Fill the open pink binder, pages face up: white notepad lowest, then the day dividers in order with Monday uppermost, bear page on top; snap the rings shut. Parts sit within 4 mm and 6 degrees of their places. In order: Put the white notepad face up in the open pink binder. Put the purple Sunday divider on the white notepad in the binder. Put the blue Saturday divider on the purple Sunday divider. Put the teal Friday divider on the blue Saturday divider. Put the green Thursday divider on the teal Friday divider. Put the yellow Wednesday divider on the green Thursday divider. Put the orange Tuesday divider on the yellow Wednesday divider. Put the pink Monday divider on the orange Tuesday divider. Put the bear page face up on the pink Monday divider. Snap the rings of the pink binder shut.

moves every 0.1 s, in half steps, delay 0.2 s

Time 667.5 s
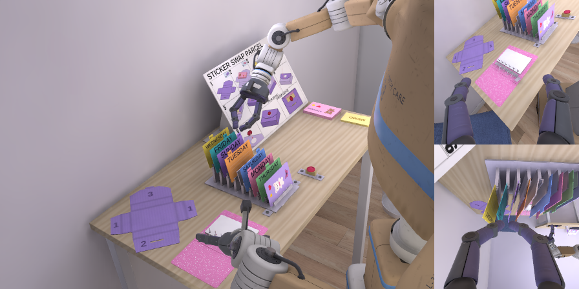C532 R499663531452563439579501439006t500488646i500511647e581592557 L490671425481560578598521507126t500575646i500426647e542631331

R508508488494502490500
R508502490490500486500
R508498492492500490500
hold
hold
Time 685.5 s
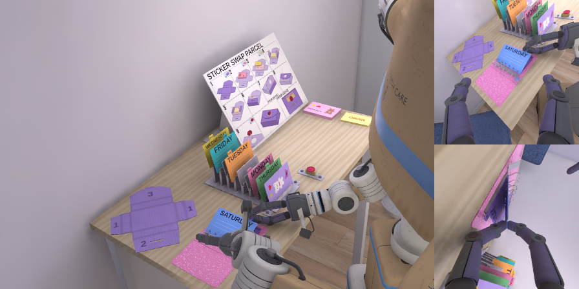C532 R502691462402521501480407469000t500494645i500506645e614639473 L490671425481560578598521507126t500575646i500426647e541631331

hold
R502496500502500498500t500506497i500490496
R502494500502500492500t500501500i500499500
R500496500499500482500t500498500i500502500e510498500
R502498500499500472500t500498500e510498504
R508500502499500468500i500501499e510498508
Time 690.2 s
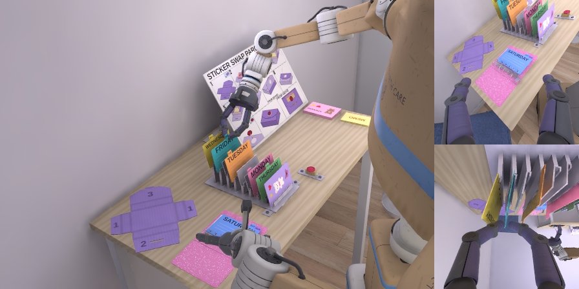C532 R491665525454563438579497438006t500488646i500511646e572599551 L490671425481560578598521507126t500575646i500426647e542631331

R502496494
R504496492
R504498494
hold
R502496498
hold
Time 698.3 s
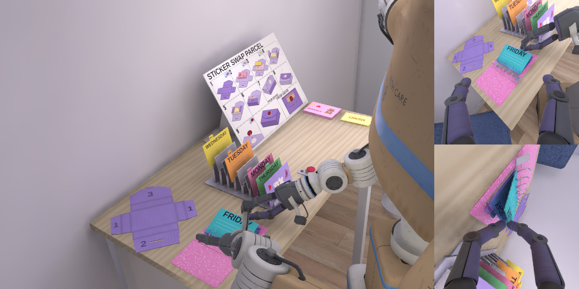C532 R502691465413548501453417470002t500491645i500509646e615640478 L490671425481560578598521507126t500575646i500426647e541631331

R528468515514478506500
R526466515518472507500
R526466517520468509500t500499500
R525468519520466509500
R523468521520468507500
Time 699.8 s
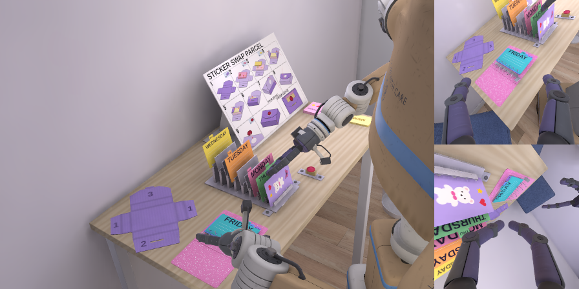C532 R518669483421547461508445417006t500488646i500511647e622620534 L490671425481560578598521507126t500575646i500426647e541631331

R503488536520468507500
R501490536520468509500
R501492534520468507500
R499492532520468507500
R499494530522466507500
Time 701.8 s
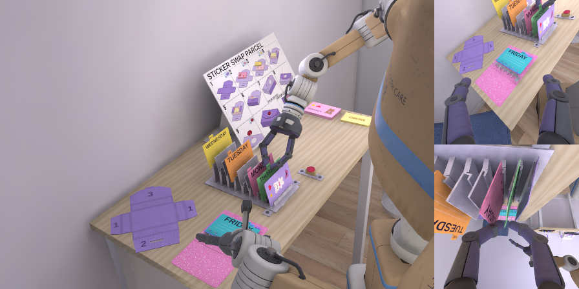C532 R519676498453563438579499439006t500488646i500511647e599604553 L490671425481560578598521507126t500575646i500426647e542631331

hold
hold
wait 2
R500498496
hold
R502496496
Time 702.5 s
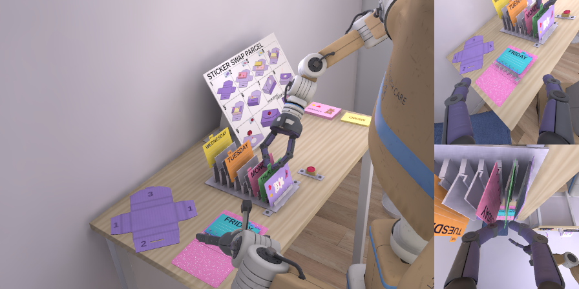C532 R519676498454563437579497439006t500488646i500511647e599604553 L490671425481560578598521507126t500575646i500426647e542631331

hold
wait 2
R502498498498500498500t500505500i500495500
R502496498498500496500
R504496498498500496500t500505500i500495500
R504496498498500496500t500502499i500497499
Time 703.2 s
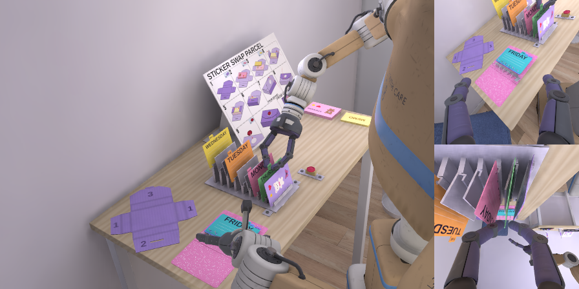C532 R519676498454563437579496439005t500489646i500510647e599605553 L490671425481560578598521507126t500575646i500426647e542631331

R502496498496500496500t500507497i500490495
R500494498496500494500t500512494i500482490
R496488502494500490500t500514492i500479488
R490478508490500488500
R484456512486502490500t500514493i500479489
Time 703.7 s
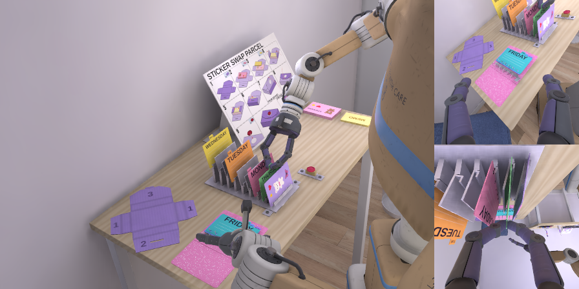C532 R519675498457563435579491439000t500493646i500506646e598605553 L490671425481560578598521507126t500575646i500426647e542631331

R482434515480502495500
R484422514474504505500
R484418512470508513500
R488432502474514509500
R488448488476520501500
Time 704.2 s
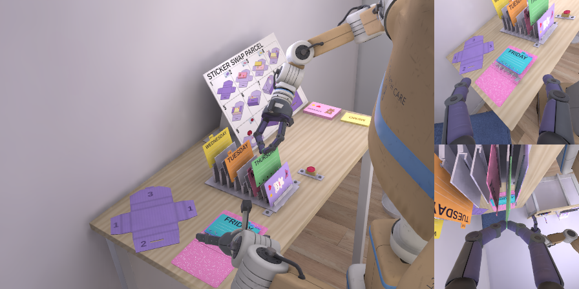C532 R514662501459554426577477440000t500494645i500506646e595601555 L490671425481560578598521507126t500575646i500426647e542631331

R487462476476526497500
R489476470474528495500
R491488464474530493500
R491496458474530493500
R491504452474530495500
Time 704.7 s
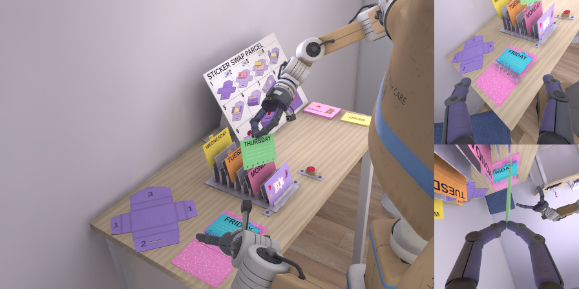C532 R510650498444536426564463433000t500494645i500506646e603602553 L490671425481560578598521507126t500575646i500426647e542631331

R489510448474530495500
R491516448474528495500
R490522446474528495500
R490526444476528493500
R490530446476528493500
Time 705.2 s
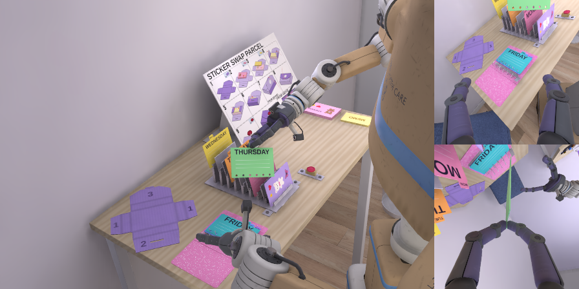C532 R507652486427523436542442430000t500494645i500506646e611617541 L490671425481560578598521507126t500575646i500426647e542631331

R491534448474530493500
R491536450474530493500
R491538456476528495500
R489544462476528495500
R489550468474530493500
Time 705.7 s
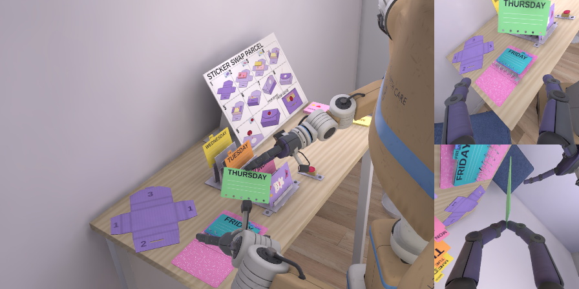C532 R503661473413515453520424438000t500494645i500506646e616633519 L490671425481560578598521507126t500575646i500426647e541631331

R489550476476530493500
R488552486476530493500
R488554492474528493500
R490554498474528493500
R492548502476528493500
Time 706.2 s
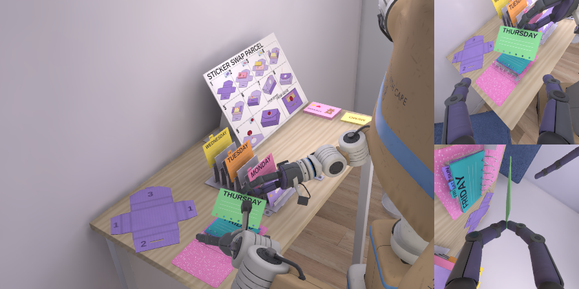C532 R499674466404512475501411455000t500494645i500506646e616640496 L490671425481560578598521507126t500575646i500426647e541631331

R492542504476528493500
R494530504480524495500
R498518504488516496500
hold
hold
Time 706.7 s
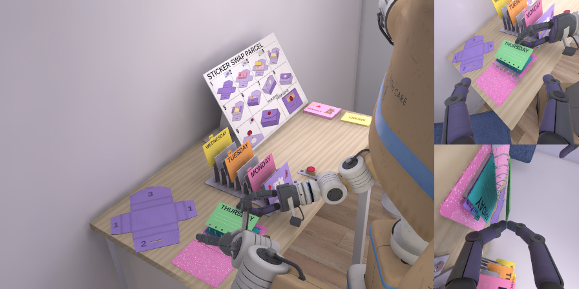C532 R497687467401514496487403478000t500494645i500506646e610641479 L490671425481560578598521507126t500575646i500426647e541631331

hold
hold
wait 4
R502502502502498500500
R500508502506498502500
R500508500506500500500
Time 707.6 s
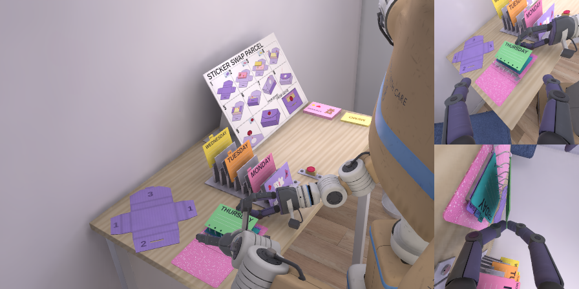C532 R496688467401515499485403480000t500494645i500506646e610641478 L490671425481560578598521507126t500575646i500426647e541631331

R500504500506500496500
R502502498510500494500
R502502498512500492500
R500500498508500494500
hold
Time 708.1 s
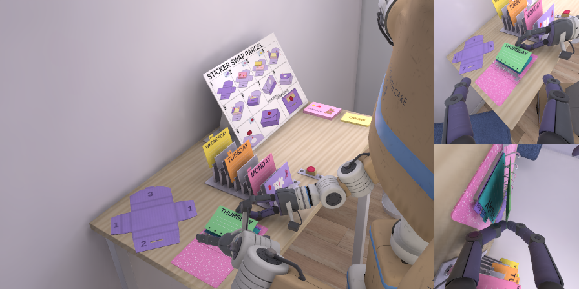C532 R496690467402518499483405473000t500494645i500506646e609641478 L490671425481560578598521507126t500575646i500426647e541631331

hold
hold
R502496500500500496500t500507497i500489495
R502494500500500492500t500499500i500499500
R500496500501500482500t500498500i500502500
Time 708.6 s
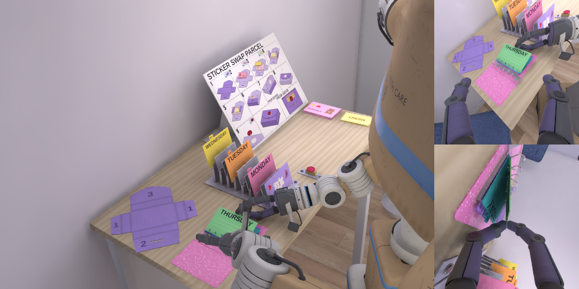C532 R496690467402521499480407470000t500494645i500506646e609641478 L490671425481560578598521507126t500575646i500426647e541631331

R500498500501500472500t500497500i500503500
R506500502501500466500e510494484
R514500506499500468500
R524488509499500474500i500501500
R530474509501498480500t500499500i500502500
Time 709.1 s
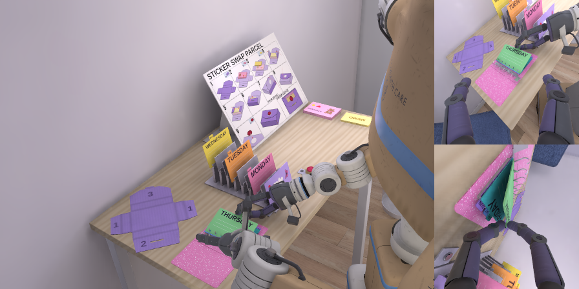C532 R497691467409542500460413469002t500490646i500509646e612640476 L490671425481560578598521507126t500575646i500426647e541631331

R536458507508488492500
R538446505514478502500t500499500
R536440509518472507500t500499500
R532436515518468507500
R525436523520466509500i500501500
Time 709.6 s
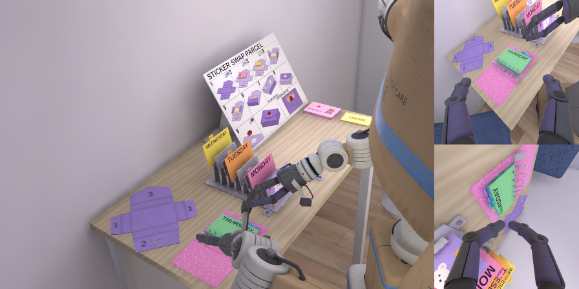C532 R505682469414551494456420459005t500489646i500511646e620638479 L490671425481560578598521507126t500575646i500426647e542631331

R517442534520466509500
R509450544518466507500
R502454556518466507500
R492460566518468509500
R486464572518466509500
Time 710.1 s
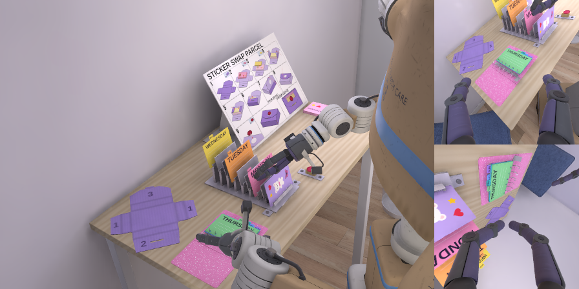C532 R510667477415548476478428434007t500488646i500512646e625634504 L490671425481560578598521507126t500575646i500426647e541631331

R480470577520466507500
R476472583520466507500
R474478583518468507500
R472480583520466507500
R470484583520466509500
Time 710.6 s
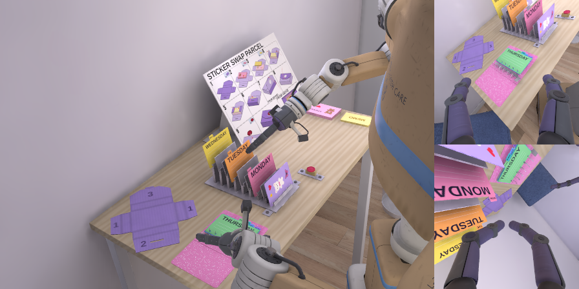C532 R505659498422547459506440420007t500488646i500512646e615621537 L490671425481560578598521507126t500575646i500426647e541631331

R470486581520468509500
R470490579520468507500
R470492575520468507500
R470496573520468507500
R470500567520468507500
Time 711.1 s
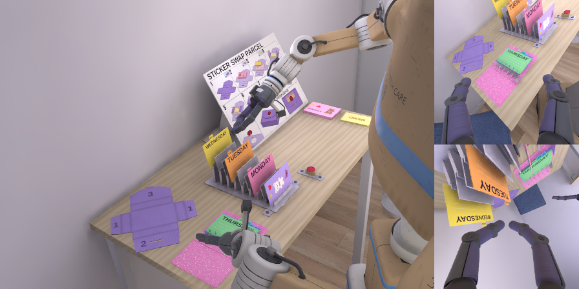C532 R496656519433550445536457417007t500488646i500512646e599607551 L490671425481560578598521507126t500575646i500426647e542631331

R474504555520468507500
R475508543520468507500
R479510529518472505500
R482512517516476506500
R486516504518474505500
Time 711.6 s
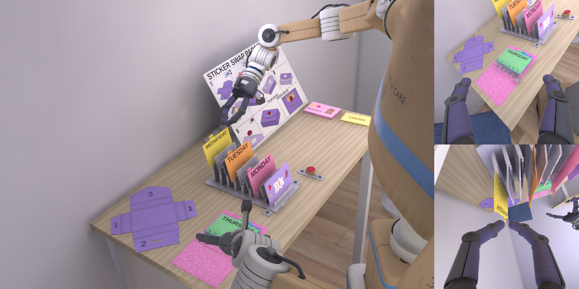C532 R489659534447555436562474426007t500488646i500512646e574598552 L490671425481560578598521507126t500575646i500426647e542631331

R488520490520472507500
R491522482518476505500
R501522478510488502500
R505514482
hold
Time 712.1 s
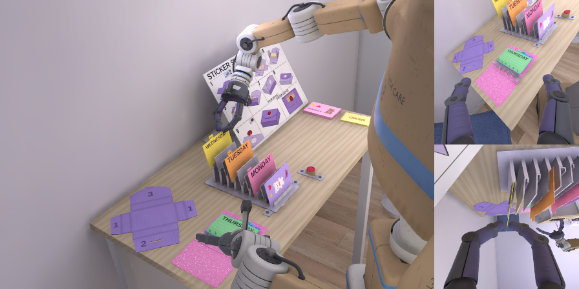C532 R486665534458562433579487439007t500488646i500512646e553592544 L490671425481560578598521507126t500575646i500426647e542631331

hold
hold
hold
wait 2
Re510498508
Re518496513
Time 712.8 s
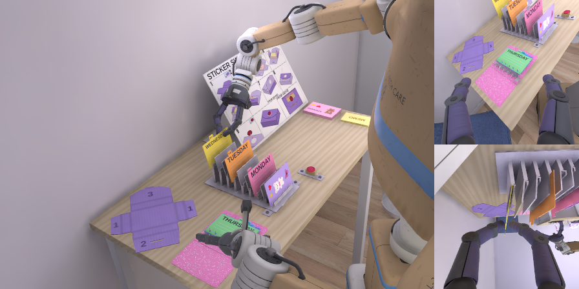C532 R486667532459563434579488439007t500488646i500512646e553593544 L490671425481560578598521507126t500575646i500426647e542631331

Rt500502500i500498500e518494513
Rt500504500i500496500
R504494494t500504500i500496500
R506496494t500504500i500496500
R506496494t500504500i500495500
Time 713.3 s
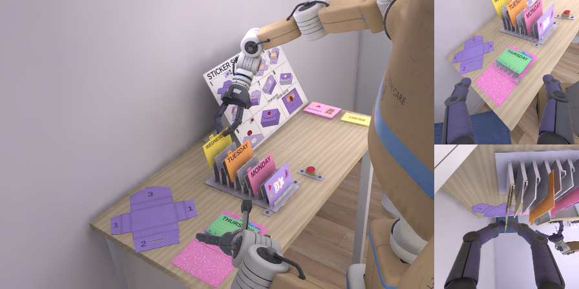C532 R486666532459563434579488439002t500491646i500510646e557592547 L490671425481560578598521507126t500575646i500426647e542631331

R506494494t500503499i500495498
Rt500508495i500487493
R504490496t500513492i500480488
R502480498t500513493i500480489
R500458500496502502500t500513494
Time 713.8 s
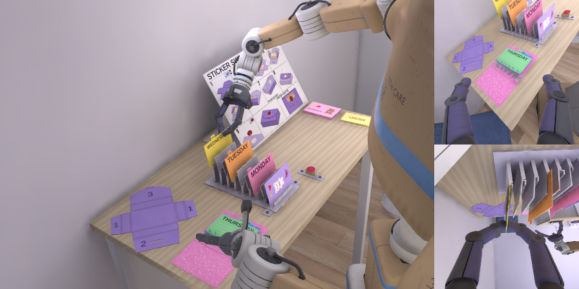C532 R487666532459563434579488439000t500493645i500506646e558592548 L490671425481560578598521507126t500575646i500426647e542631331

R496436502492502506500
R494420506484502512500
R490418508477502519500t500513493
R492426500474508515500
R498444484480512505500
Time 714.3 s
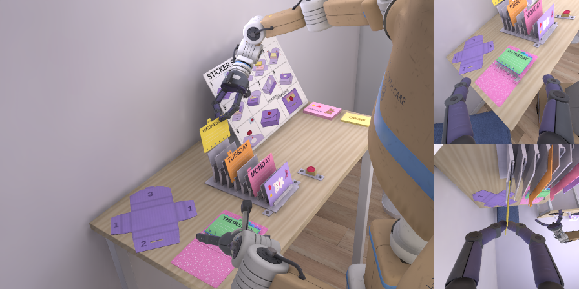C532 R485652533454554430578488439000t500494645i500506645e562588551 L490671425481560578598521507126t500575646i500426647e542631331

R503458468480518499500
R507470456476522497500e574532516
R509482448472526495500
R510492440472528495500
R514502432472528495500
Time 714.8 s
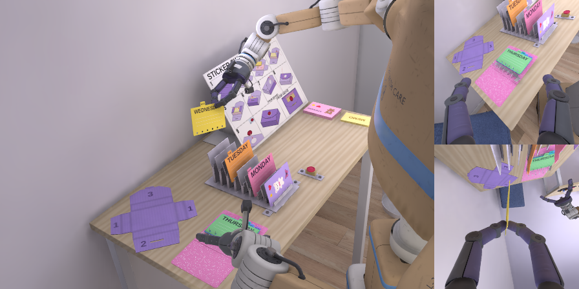C532 R484640527442539428569476431000t500494645i500506645e574591555 L490671425481560578598521507126t500575646i500426647e542631331

R516508426470528495500
R518516421470528495500
R520522419472528495500
R520528417472528495500
R520530417472526495500
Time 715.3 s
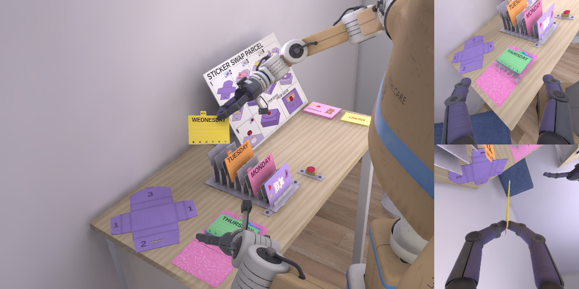C532 R487643509427525437548453426000t500494645i500506645e592602554 L490671425481560578598521507126t500575646i500426647e542631331

R522536415470526495500
R522538417472526495500
R522542419472528493500
R520546421472528493500
R520550425474528493500
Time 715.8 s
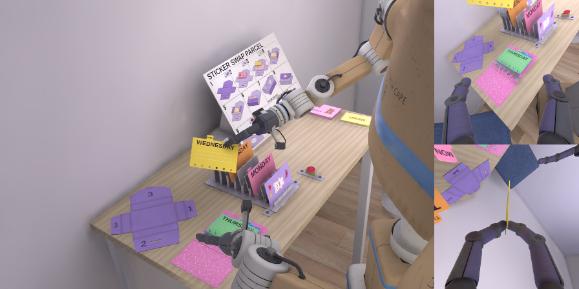C532 R492652488414515452526432432000t500494645i500506645e602620541 L490671425481560578598521507126t500575646i500426647e542631331

R520554429474526493500
R518560435472526495500
R516562446472526495500
R517564454472528493500
R515564462474528493500
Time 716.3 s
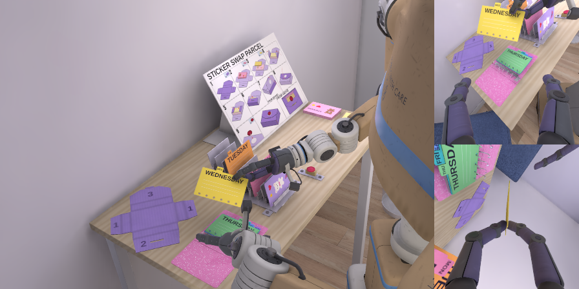C532 R496667470405511471506415448000t500494645i500506645e610636515 L490671425481560578598521507126t500575646i500426647e542631331

R513562470474528493500
R513560474472528493500
R511550480476524493500
R508540486482518495500
R506524494490510496500
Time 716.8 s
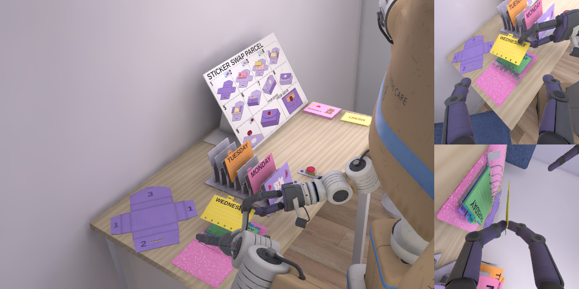C532 R499684462401512493490405472000t500494645i500506645e611641488 L490671425481560578598521507126t500575646i500426647e541631331

R504508498496504498500
hold
hold
R504500500504500498500
R506504500508500496500
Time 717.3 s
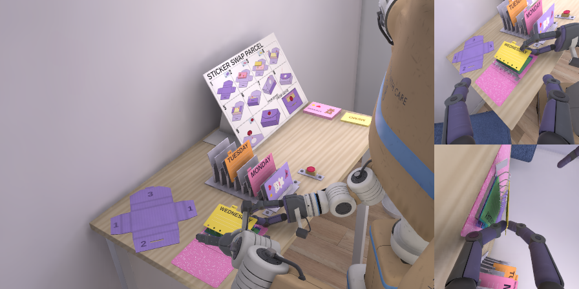C532 R500689461401514499486403479000t500494645i500506645e609641480 L490671425481560578598521507126t500575646i500426647e541631331

R504504498510502494500
R502502498510502494500
R500500498512500492500
R500500498512498490500
R500500500508500492500
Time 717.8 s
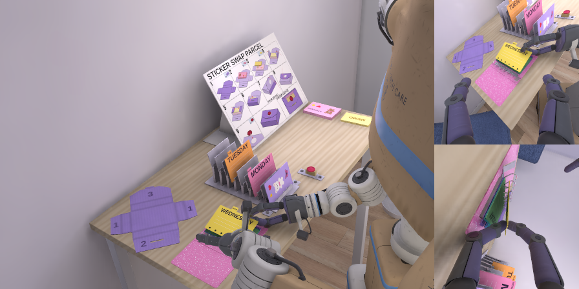C532 R501690460402519501481406472000t500494645i500506645e609641479 L490671425481560578598521507126t500575646i500426647e542631331

R502498500504500498500
R502498500
hold
hold
hold
R502496500500500498500t500507497i500490496
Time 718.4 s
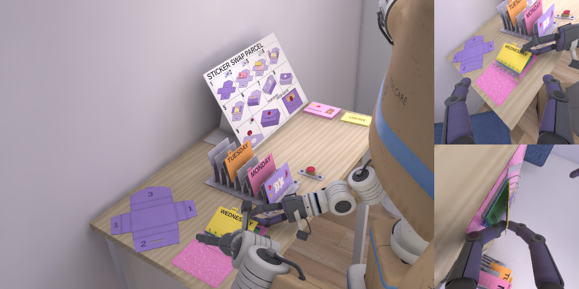C532 R500691460403523502478408467000t500494645i500506645e610641480 L490671425481560578598521507126t500575646i500426647e542631331

R500494500500500492500t500499500i500499500
R498496500499502482500t500498500i500502500
R500498500499500472500t500497500i500503500
R508500502499500466500
R514498506499500466500
R522488507499500472500
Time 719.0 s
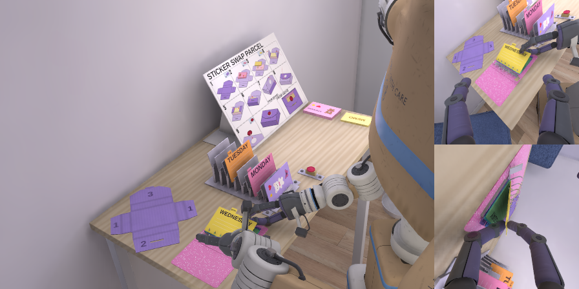C532 R500691460406535502466412467000t500491645i500508646e611641480 L490671425481560578598521507126t500575646i500426647e542631331

R530476511499498480500
R530464517504490492500
R527458521510482502500t500499500i500501500
R525452527514474508500t500498500
R521448533514468508500i500502500e521488603
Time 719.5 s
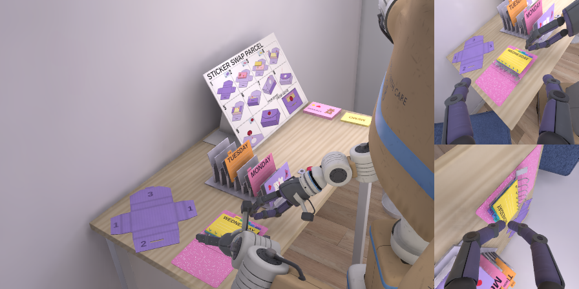C532 R506687462416555500449421465003t500490645i500510646e617639482 L490671425481560578598521507126t500575646i500426647e542631331

R517448540516464508500
R513448546516464510500t500499501
R511450550516466510500
R508454554516466508500
R504458558516464508500
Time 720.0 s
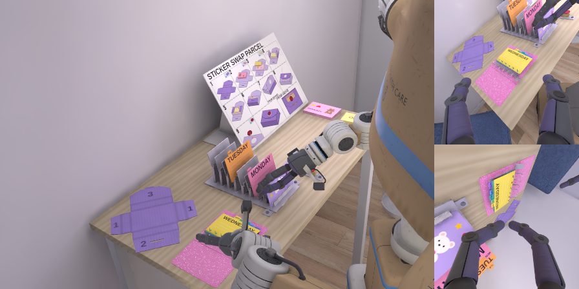C532 R511674472415550482468425442007t500488646i500511646e622635509 L490671425481560578598521507126t500575646i500426647e541631331

R500464562514464508500
R496466568516464510500
R494472568516464510500
R494476568516466508500
R492480568516466508500
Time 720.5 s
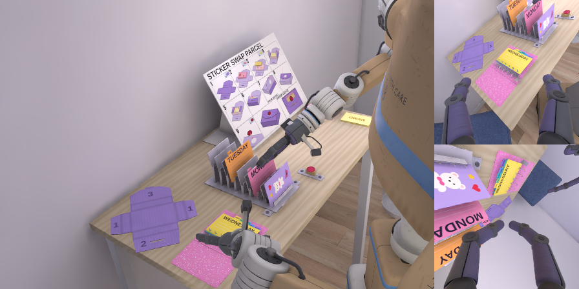C532 R511664487420548463495434425007t500488646i500512646e615616541 L490671425481560578598521507126t500575646i500426647e541631331

R490484570516464508500
R488488568516464508500
R486490566516466508500
R486494564518466507500
R488500558518464507500
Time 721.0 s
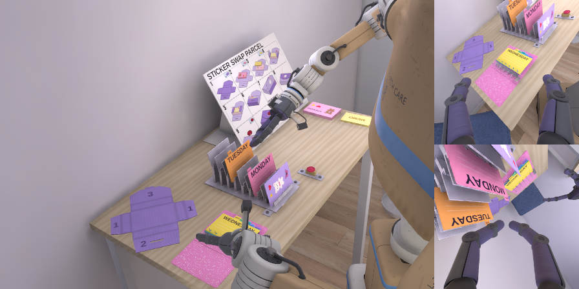C532 R509660506432550446525446419007t500488646i500512646e605597555 L490671425481560578598521507126t500575646i500426647e542631331

R487506550516466508500
R485512544516466508500
R485516534516466508500
R485518522514470508500
R486522510514474506500
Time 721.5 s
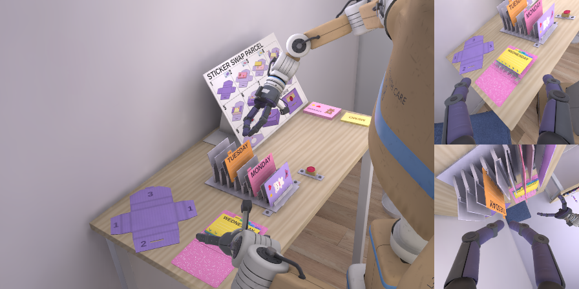C532 R505662521448554434554461425007t500488646i500512646e592596556 L490671425481560578598521507126t500575646i500426647e542631331

R488526494516472506500
R489526480516470508500
R493520478512482506500
R500516484508494504500
R504508490
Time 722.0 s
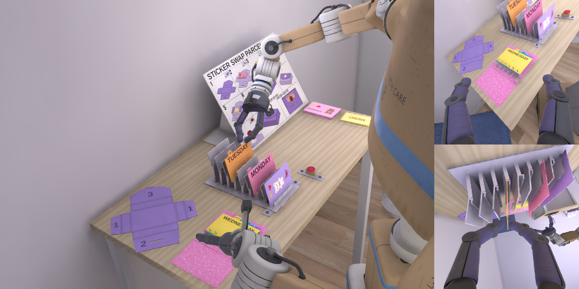C532 R502669523463560429575474439007t500488646i500512646e573599552 L490671425481560578598521507126t500575646i500426647e542631331

hold
hold
hold
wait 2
R504496496
hold
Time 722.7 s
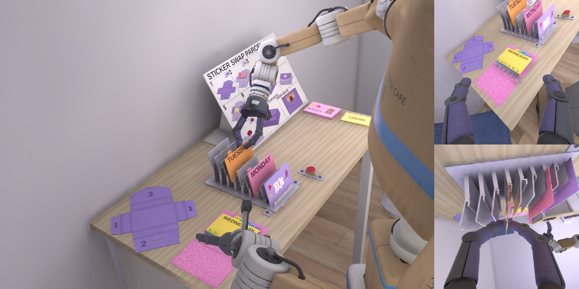C532 R501672521464561430577478440007t500488646i500512646e573600551 L490671425481560578598521507126t500575646i500426647e542631331

R502496496
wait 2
R504496496t500506500i500496501
R504496496502500502500
R504496496502500504500t500506499i500495500
R504494496t500502499i500498499
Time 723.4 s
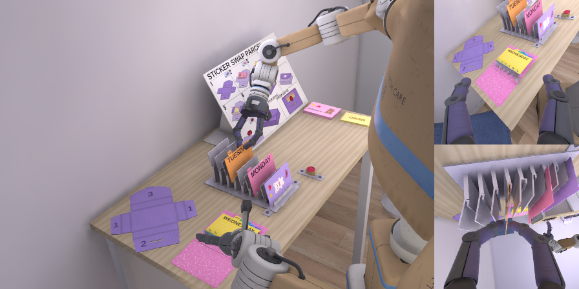C532 R501672520464561430577478440006t500489646i500511646e573600552 L490671425481560578598521507126t500575646i500426647e542631331

R504496496502500502500t500507497i500490495
R504494496502500502500t500512494i500482491
R502486498t500515492i500478488
R498476500
R494452504494502500500
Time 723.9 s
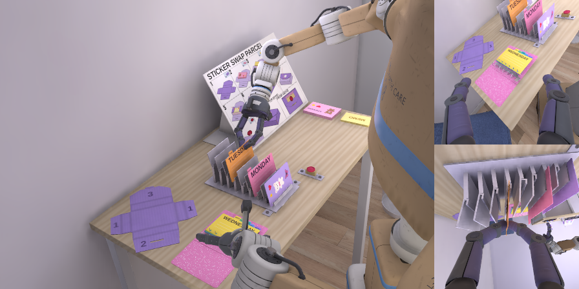C532 R502672520462562431577480440000t500494646i500507646e575600552 L490671425481560578598521507126t500575646i500426647e542631331

R492432508486502502500i500479489
R488420510478504511500
R488420508472508515500
R492434496472514509500
R495446482474522501500
